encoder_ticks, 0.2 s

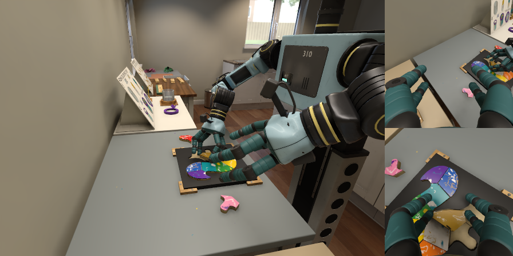R joints 43 38 -71 122 35 -68 131, 419 -2 45, 39 41 -82, 63 -77 -9, 60, tips 19 -38 131, 19 38 131, -19 39 131, -19 -39 131. L joints 104 107 -104 130 -72 40 -117, 448 296 229, 62 -53 -57, -65 -76 0, 81, tips 19 49 131, 19 -49 131, -19 -49 131, -19 48 131. Torso joints 730. Base. Camera 579 593 422, -17 -90 -41, -98 18 1
2534,2478,1236,3441,2447,1279,3536,60,19,-38,131,19,38,131,-19,39,131,-19,-39,131,3231,3269,861,3530,1229,2504,719,81,19,49,131,19,-49,131,-19,-49,131,-19,48,131,730,0,0,2048

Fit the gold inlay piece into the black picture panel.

2535,2477,1237,3442,2448,1277,3536,71,19,-44,131,19,44,131,-19,38,131,-19,-39,131,3231,3269,861,3530,1229,2504,719,81,19,48,131,19,-48,131,-19,-49,131,-19,48,131,730,0,0,2048
